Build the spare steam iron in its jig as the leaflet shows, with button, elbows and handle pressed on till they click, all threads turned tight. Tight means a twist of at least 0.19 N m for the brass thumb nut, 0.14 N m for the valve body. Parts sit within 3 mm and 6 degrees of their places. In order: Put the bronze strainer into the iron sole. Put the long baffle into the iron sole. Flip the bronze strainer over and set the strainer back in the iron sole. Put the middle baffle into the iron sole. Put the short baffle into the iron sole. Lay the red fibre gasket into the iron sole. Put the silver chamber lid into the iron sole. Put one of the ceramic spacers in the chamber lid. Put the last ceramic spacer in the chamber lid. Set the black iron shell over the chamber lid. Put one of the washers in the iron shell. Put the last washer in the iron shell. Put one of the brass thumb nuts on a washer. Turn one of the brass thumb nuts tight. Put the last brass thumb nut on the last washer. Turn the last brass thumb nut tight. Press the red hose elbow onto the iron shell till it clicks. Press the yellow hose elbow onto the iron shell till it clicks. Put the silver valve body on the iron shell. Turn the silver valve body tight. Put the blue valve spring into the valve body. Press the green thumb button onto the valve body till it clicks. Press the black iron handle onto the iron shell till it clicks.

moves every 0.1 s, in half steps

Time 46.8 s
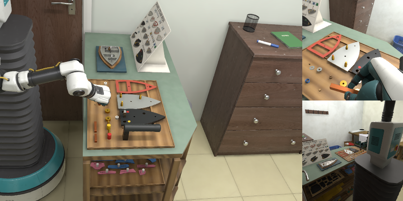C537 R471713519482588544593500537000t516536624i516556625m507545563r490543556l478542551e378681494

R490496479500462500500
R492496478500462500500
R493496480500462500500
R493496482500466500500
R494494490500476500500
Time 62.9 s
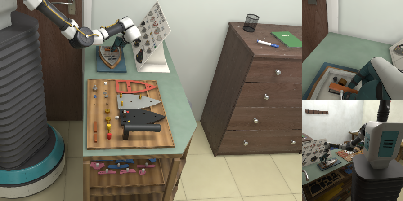C537 R474735669453588498495499600000t516536625i516556625m507545563r489543556l478542551e440682595

hold
R492500499500498500500
R496500498
hold
R499500498
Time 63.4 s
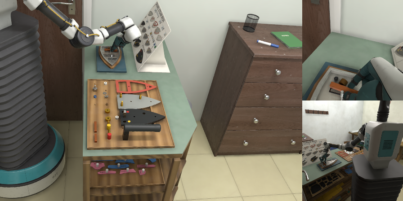C537 R474735669453588497493499600000t516536625i516556625m507545563r489543556l478542551e440682596

hold
hold
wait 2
R499502498
R499504498
hold
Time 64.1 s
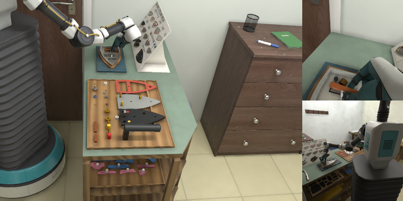C537 R474735669453588497493499600000t517536625i516556625m507545563r489543556l478542551e440682596

R497496500
hold
hold
hold
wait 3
R496496498
